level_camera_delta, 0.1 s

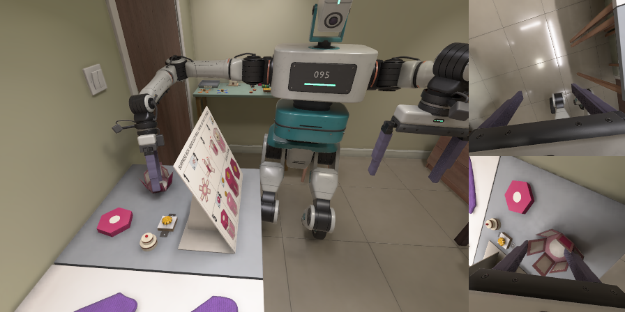R -265 480 573, 10 93 -35, -26 36 89, 92. L 418 341 438, 0 100 0, -98 0 22, 128. Base. Camera 512, -1 55 84, 100 1 0

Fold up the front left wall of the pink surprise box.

R499510505498500498497 L499500499500500500500 B500500500
